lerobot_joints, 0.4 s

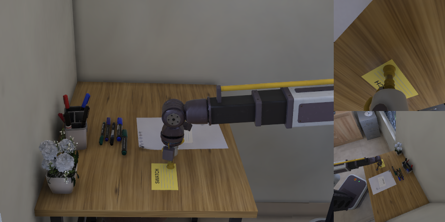R joints 48 83 64 107 0 -83 -73, 482 -479 -2, 0 0 -100, -42 91 0, 40. Torso joints 522. Camera 1293 208 786, -66 -58 -49, -68 73 5
{"j1.pos": 47.9, "j2.pos": 82.8, "j3.pos": 63.7, "j4.pos": 106.7, "j5.pos": -0.1, "j6.pos": -83.0, "j7.pos": -72.9, "grip.pos": 100, "t1.pos": 522.2}

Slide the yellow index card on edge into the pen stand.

{"j1.pos": 47.9, "j2.pos": 82.8, "j3.pos": 63.8, "j4.pos": 106.7, "j5.pos": -0.1, "j6.pos": -83.0, "j7.pos": -72.9, "grip.pos": 0, "t1.pos": 522.1}
